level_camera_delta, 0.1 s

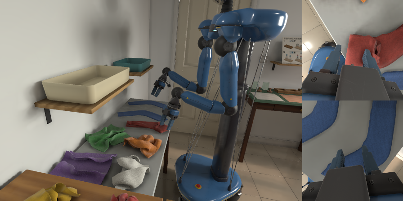R 40 478 1424, -45 85 -29, -53 1 85, 44. L 103 535 978, -29 95 -11, -63 -11 77, 53. Base. Camera 577, 1 35 94, 100 -2 0

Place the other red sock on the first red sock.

L500509500 B500500500
